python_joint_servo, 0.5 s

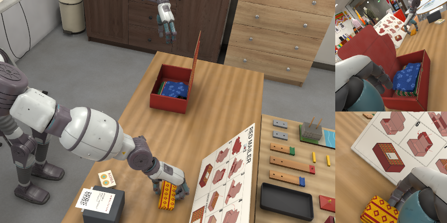R joints 98 39 -120 62 84 -20 25, 891 -350 20, 0 0 -100, 98 18 0, 51, tips 21 19 153, 29 91 155, 6 90 154. L joints 41 70 -27 96 104 -55 -48, 657 443 200, 11 -14 -98, -61 78 -18, 84, tips 22 -5 153, 30 -110 155, 6 -110 154. Torso joints 524. Base. Camera 986 -1057 1050, -14 74 -66, 97 25 8
right.servo_j([1.716, 0.682, -2.103, 1.079, 1.472, -0.353, 0.442])
right.gripper.move(0.051)
right.move_thumb(0.021, 0.019, 0.153)
right.move_index(0.029, 0.091, 0.155)
right.move_middle(0.006, 0.090, 0.154)
left.servo_j([0.718, 1.217, -0.479, 1.671, 1.824, -0.956, -0.837])
left.gripper.move(0.084)
left.move_thumb(0.022, -0.005, 0.153)
left.move_index(0.030, -0.110, 0.155)
left.move_middle(0.006, -0.110, 0.154)
torso.move(0.524)
base.move(0.000, 0.000, 0.000)

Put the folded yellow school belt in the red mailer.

right.servo_j([1.840, 0.735, -2.119, 1.205, 1.444, -0.447, 0.494])
right.gripper.move(0.036)
right.move_thumb(0.022, 0.026, 0.153)
right.move_index(0.029, 0.085, 0.154)
right.move_middle(0.006, 0.089, 0.154)
left.servo_j([0.717, 1.218, -0.479, 1.671, 1.825, -0.956, -0.838])
left.gripper.move(0.085)
left.move_thumb(0.022, -0.006, 0.153)
left.move_index(0.030, -0.109, 0.155)
